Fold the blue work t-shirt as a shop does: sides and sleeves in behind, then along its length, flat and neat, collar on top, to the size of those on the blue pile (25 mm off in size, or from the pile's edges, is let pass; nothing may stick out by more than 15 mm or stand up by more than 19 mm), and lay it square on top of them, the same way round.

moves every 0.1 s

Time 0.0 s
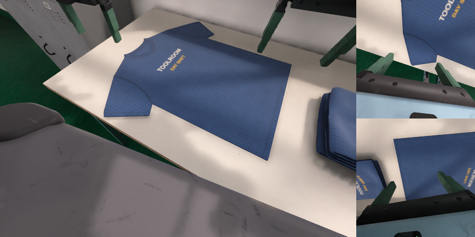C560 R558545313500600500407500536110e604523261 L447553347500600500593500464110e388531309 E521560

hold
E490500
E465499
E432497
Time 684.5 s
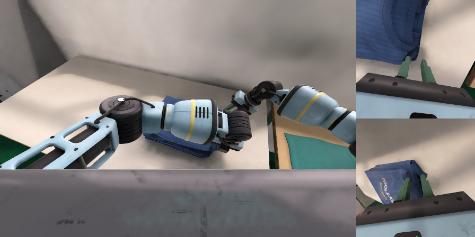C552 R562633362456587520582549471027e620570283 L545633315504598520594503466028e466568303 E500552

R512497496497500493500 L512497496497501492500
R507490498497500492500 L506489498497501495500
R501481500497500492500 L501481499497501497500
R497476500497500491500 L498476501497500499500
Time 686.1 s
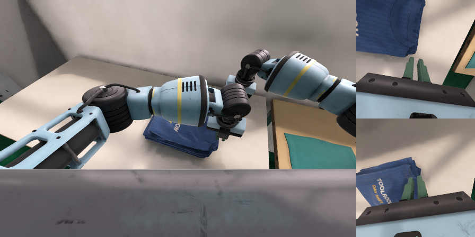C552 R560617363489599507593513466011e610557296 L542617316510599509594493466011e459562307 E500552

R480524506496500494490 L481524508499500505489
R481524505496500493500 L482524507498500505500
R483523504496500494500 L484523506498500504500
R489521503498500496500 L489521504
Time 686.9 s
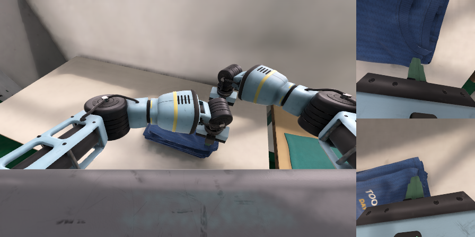C552 R551636365500600500594500465000e594564303 L533635320502600506594500466000e456569305 E500552

R499515500500500500500 L499516501
R500509500 L499509500
hold
L500500500
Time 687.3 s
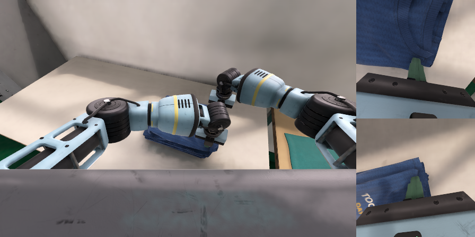C552 R551639365500600500594500465000e593566303 L533639320502600506594500466000e456571305 E500552

hold
R500501500
hold
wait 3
R500501500
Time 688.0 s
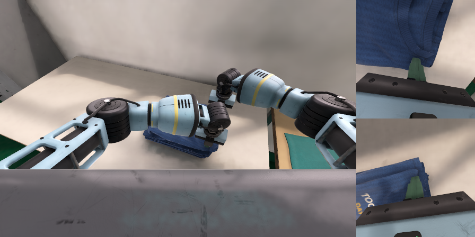C552 R551639365500600500594500465000e593566303 L533639320502600506594500466000e456571305 E500552

hold
R500501500 L500501500
R500501500
L500501500
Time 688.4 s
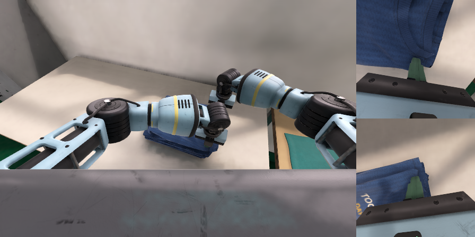C552 R551639365500600500594500465000e593567303 L533639320502600506594500466000e456571305 E500552

R500501500 L500501500
hold
R500501500 L500501500
hold
hold
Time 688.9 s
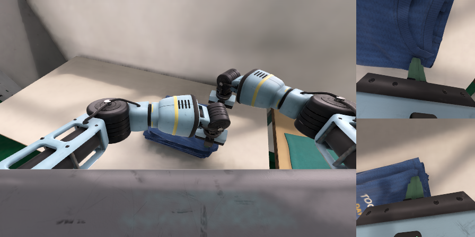C552 R551640365500600500594500465000e593567303 L533639320502600506594500466000e456571304 E500552

R502501501 L502500501
R505501502 L505500502
R507501502 L507501503
R508500503 L507501502
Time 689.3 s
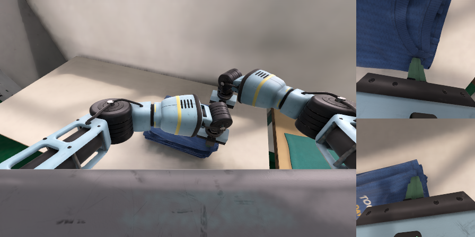C552 R552640366500600500594500466000e593567303 L535639321502600506594500466000e458571304 E500552

R508500503 L507501502
R507501503 L507501503
R507501503 L508501503
R508501503 L508500502499500500500
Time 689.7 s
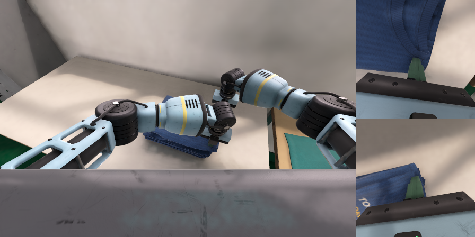C552 R556640367500600500594500465000e594567302 L539640322502600506594500466000e462571303 E500552

R507500502 L506500502
hold
hold
hold
hold
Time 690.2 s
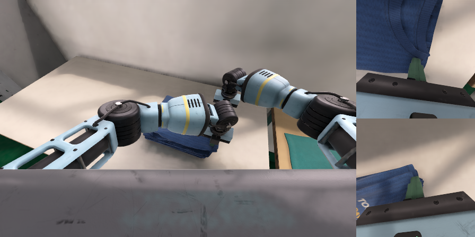C552 R557640368500600500594500465000e594567302 L540640322502600505594499466000e464571302 E500552

R500483500 L500483501
R500466499500500500514 L501466500501500500514
R504462497502500503510 L504462496502500499511
R507470492503500505519 L507470490502500497513
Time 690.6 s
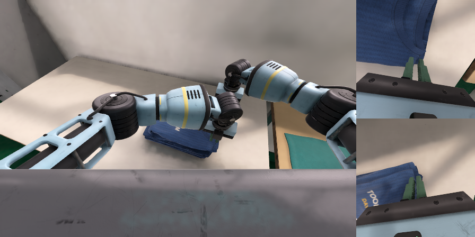C552 R558629367498600502594502466010e599562301 L540629322503600506594499466013e462565305 E500552

R510473491503500506500 L509473489502500495500
R509472492504500507510 L509472490502500495514
R509472492504500507500 L508472490502500495500
R508475492504500506500 L509474490502500495500
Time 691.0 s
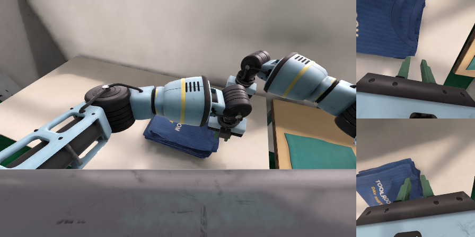C552 R562617363489599508593513466027e611558295 L544617317511599510594493466028e460560306 E500552

R505484495502500504500 L506484493
hold
hold
hold
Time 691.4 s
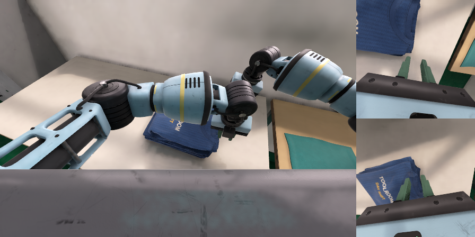C552 R563613362485598509593517466027e614557293 L545613315513599511594491466028e460559307 E500552

hold
hold
R501500500
hold
hold
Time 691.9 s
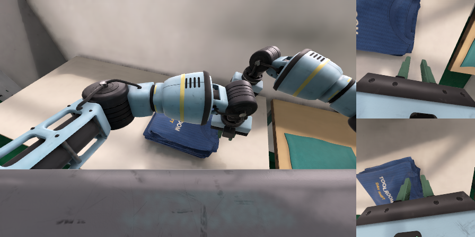C552 R563613362485598509593517466027e614556293 L545613315513599510594491466028e460559307 E500552

hold
R493510501499500497492 L495511504499501501492
R486521503497500495484 L490522507498501503484
R483527504495500494500 L487527509497500503500
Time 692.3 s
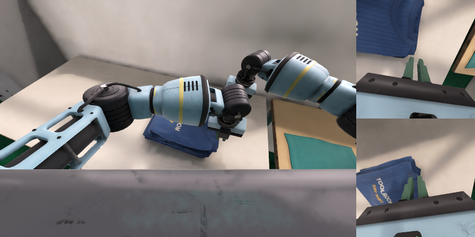C552 R559619363490599506593512466011e610558296 L543619317510599508593493465012e460561307 E500552

R484526505496500493495 L488525509497500503495
R484525505496500493500 L488525509498500503500
R485525504496500494500 L489526508499500503500
R490525502498500496500 L492526505498500502500e499515496
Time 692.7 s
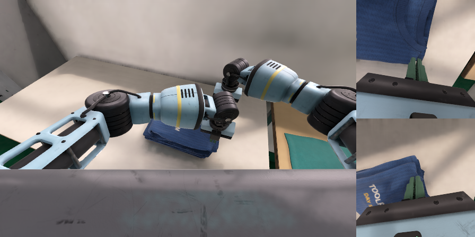C552 R553629365499600500594501466003e598562302 L538630321506600505594496465003e458565306 E500552

R496525500 L497524502498500500500e500516495
R500524500 L499524500
R501521501 L500522500499500499500
R502514500 L503514499
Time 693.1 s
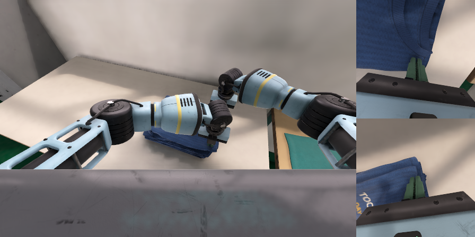C552 R552639365500600500594500465003e594567302 L537640321507600503594495465003e458572304 E500552

R505504500 L505505499500500499500
R507501500 L507500499501500499497
R507501500 L508501499500500498500
R507501501 L508501500
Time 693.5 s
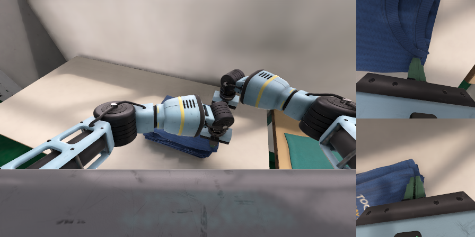C552 R555640365500600500594500466003e595567302 L540640321509600503593493465000e460572303 E500552

R507500501 L507500500500500499506
R507500500 L507500499500500499500
R507497500 L506497499500500499500
R504483500 L504482500
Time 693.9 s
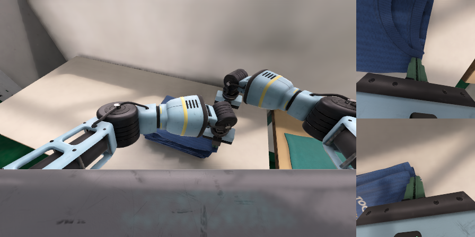C552 R558639365500600500594500466003e597567301 L543639320510599503593492465002e462572302 E500552

R500467500500500500512 L501466501501500499512
R494466498 L494466502501500501500
R488475495501500499517 L489475503500500503511
R486479495 L487479505499500504500
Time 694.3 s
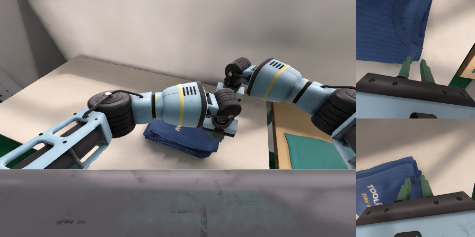C552 R556627364500600501594500466025e600561301 L541627321508600504594493465025e460566305 E500552

R487479495501500500511 L488479505499500505511
R487479495501500500500 L488478505500500505500
R488481495501500499500 L489480504500500504500
R492487497 L492488503
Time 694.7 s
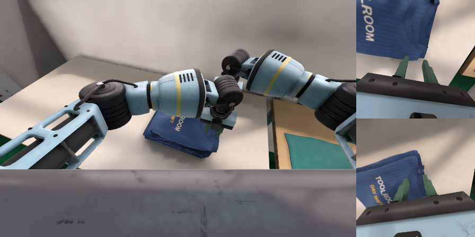C552 R550618362501600503594500466036e600557302 L536618323502600503594499465036e458560307 E500552

R497496499
L500500500
hold
hold
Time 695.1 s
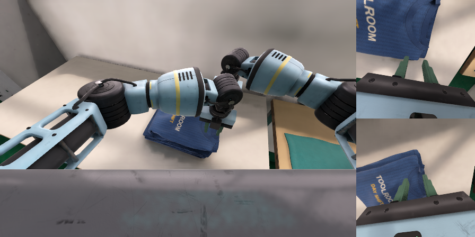C552 R549617362501600503594500466036e600557302 L535617323501600503594500465036e458559308 E500552

hold
B500501500
B502504500
B504509500
B505514500
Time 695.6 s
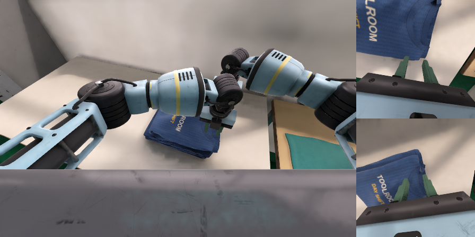C552 R549617362501600503594500466036e599557302 L535617323501600503594500465036e457559308 E500552

R498500501 B507519500
B508523500
B510526500
B511529500
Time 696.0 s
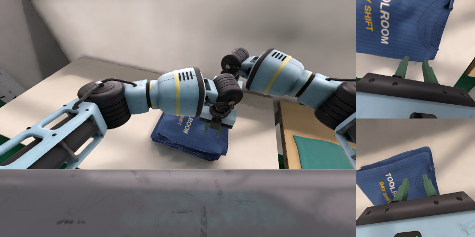C552 R549617362501600503594500466036e598557303 L535617323501600503594500465036e456559308 E500552

B512532500
B513534500
B513536500
B514537500
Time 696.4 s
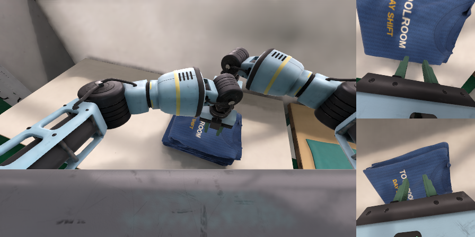C552 R549617362501600503594500466036e599557302 L535617323501600503594500465036e458559308 E500552

B514537500
B514537500
B514536500
B513535500
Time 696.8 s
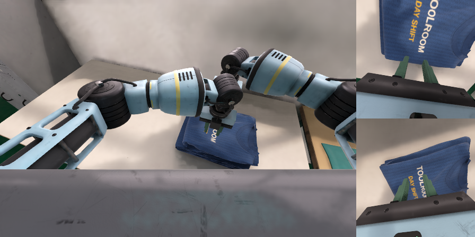C552 R549617362501600503594500466036e598557303 L535617323502600503594500465036e456559308 E500552

B512533500
B511531500
B510527500
B509523500
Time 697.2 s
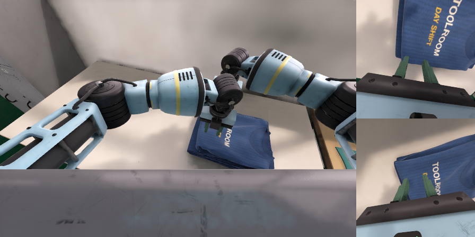C552 R549617362502600503594500466036e600557302 L535617323502600503594500465036e458559307 E500552

B508520500
B506516500
B504511500
B502506500
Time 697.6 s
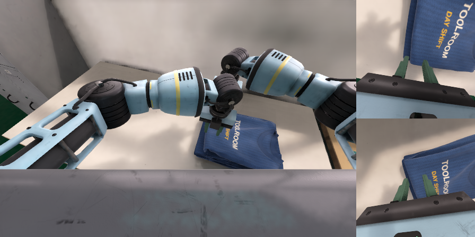C552 R549617362502600503594500466036e599557302 L535617323502600503594499465036e458559307 E500552

hold
hold
hold
hold
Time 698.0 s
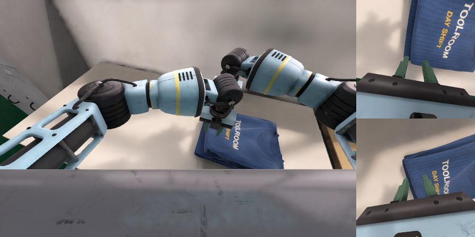C552 R549617362501600503594500466036e599557302 L535617323501600503594500465036e457559308 E500552

hold
R519504492500500500494 L499503500
R539507484500500500489 L499506500
R549509481499501501500 L499507500
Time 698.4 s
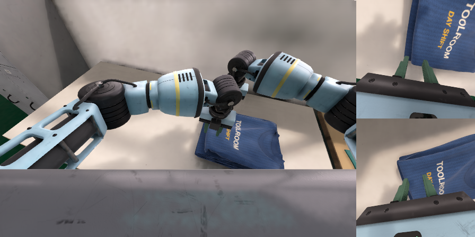C552 R557618358502600503594500466036e607558298 L535618323502600503594500465036e458560307 E500552

R547508481499500501483 L499507500499500501500
R546509481499500500500 L498507500
R545509481499500500492 L498507500
R546509481 L498507500500499500500
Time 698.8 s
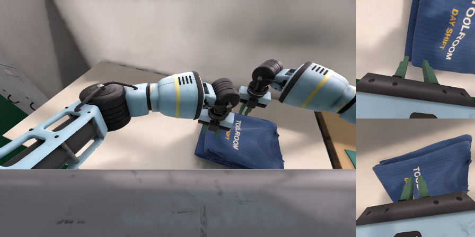C552 R575622351501600502594500465014e621558286 L534621323501600502594500465036e457561307 E500552

R546509481499500500495 L499507500
R546509481 L499507500
R546509481499500500500 L498507500499500500500
R546508482 L498507500
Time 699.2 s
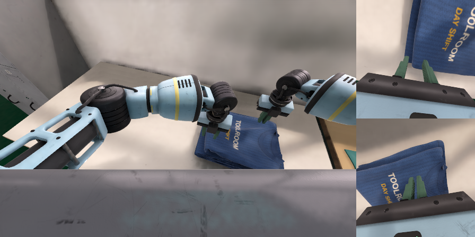C552 R597626342501600501594500465008e632557274 L533624323501600502594500466036e457563307 E500552

R543509483499500500500 L498507500
R528516489 L498507500
R511522495499500500503 L498507500
R503525499500500500503 L498508501499499500500
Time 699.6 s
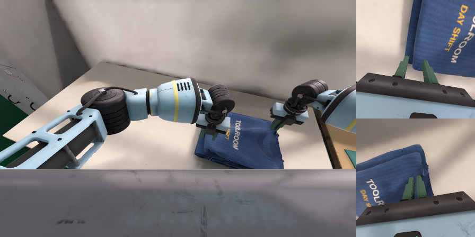C552 R610633337500600500594500465011e636558267 L533627323501600501594500466036e456564307 E500552

R503524499500500500496e498504502 L498507501
R507515497 L499507500
R511505497 L499507500
R513501496 L499507500499500500500
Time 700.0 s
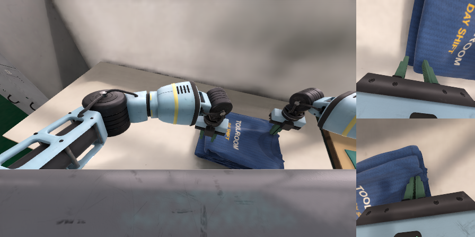C552 R613639336500600500594500466003e636559267 L532630323501600500594500467036e456566306 E500552

R513501495 L499507500499500499500
R513501495 L500507500499500498500
R513502495 L500508500499500498500
R513502495 L500508500499500498500
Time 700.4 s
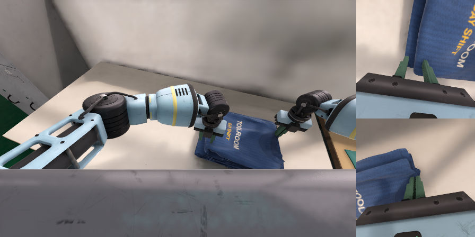C552 R617640334500600500594500465003e637558264 L532633323502600499594497467036e456568306 E500552

R514501496 L500507500499500498500
R513501496 L500507500500500497500
R512499496500500500509 L500508500500500497500
R509485498 L500508500499500498500
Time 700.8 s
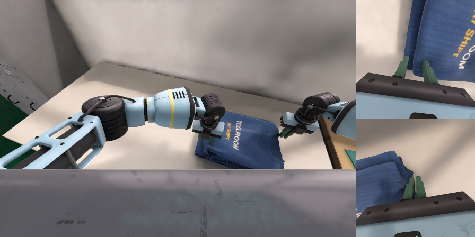C552 R624640332500600500594500465012e639558261 L532637323506600498594493467036e454570305 E500552

R506470500500500500508 L500507500499500498500
R503463501 L500507500499500498500
R503466500 L500508500499500498500
R502479501 L500505500
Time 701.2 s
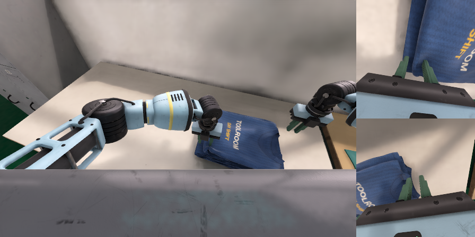C552 R626626332500600500594500465020e641553259 L532640323510599496594490467036e453572305 E500552

hold
R500500500
hold
hold
hold
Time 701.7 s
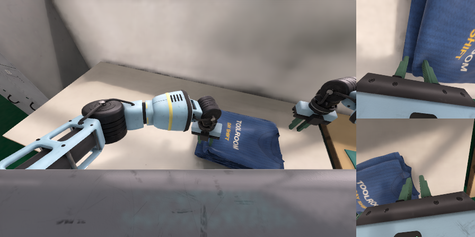C552 R626624332500600500594500465020e641553258 L532640323510599496594489467036e453573305 E500552

hold
L500502500
hold
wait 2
L500502500500500500493
